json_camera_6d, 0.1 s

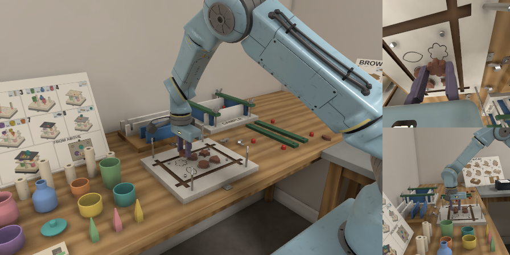R -31 66 850, 1 92 38, -59 -31 75, 32. Camera 1251, -1 -92 -39
{"arm": {"position": [-0.031, 0.066, 0.850], "rotation": [-0.809, 0.231, -0.541, -0.588, -0.308, 0.748], "gripper": 0.032}}

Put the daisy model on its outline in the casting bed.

{"arm": {"position": [-0.038, 0.081, 0.849], "rotation": [-0.813, 0.230, -0.535, -0.582, -0.308, 0.752], "gripper": 0.028}}
